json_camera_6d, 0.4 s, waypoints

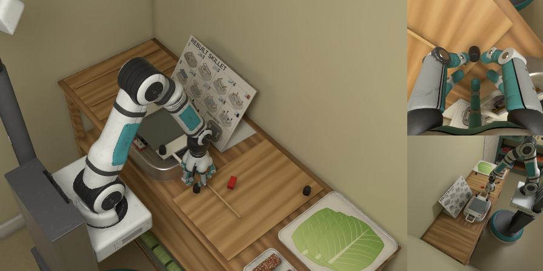R -25 154 1814, -4 66 75, -41 -70 59, 42, tips 0 -28 147, 27 -9 146, 17 24 146, -17 24 147, -27 -9 146. Base. Camera 1556, 4 -66 -75
{"arm": {"position": [-0.025, 0.154, 1.814], "rotation": [-0.911, 0.288, -0.296, -0.411, -0.697, 0.588], "gripper": 0.042, "thumb": [0.000, -0.028, 0.147], "index": [0.027, -0.009, 0.146], "middle": [0.017, 0.024, 0.146], "ring": [-0.017, 0.024, 0.147], "little": [-0.027, -0.009, 0.146]}, "base": [0.000, 0.000, 0.000]}

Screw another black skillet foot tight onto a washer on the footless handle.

{"arm": {"position": [-0.026, 0.195, 1.860], "rotation": [-0.903, 0.304, -0.304, -0.428, -0.693, 0.579], "gripper": 0.043, "thumb": [0.000, -0.028, 0.147], "index": [0.027, -0.009, 0.146], "middle": [0.018, 0.024, 0.146], "ring": [-0.016, 0.025, 0.147], "little": [-0.027, -0.009, 0.146]}, "base": [0.000, 0.000, 0.000]}
